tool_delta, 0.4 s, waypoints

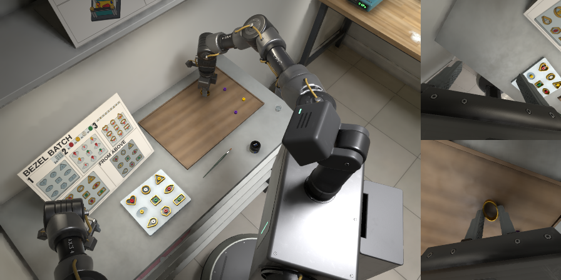R 32 1237 1007, 0 100 0, 25 0 97, 29. L -320 1077 263, 0 100 0, 27 0 96, 110. Base. Camera 1267, 4 86 52, 100 -4 0

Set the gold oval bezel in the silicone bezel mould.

R508441460500500488494 L500500500 B500500500
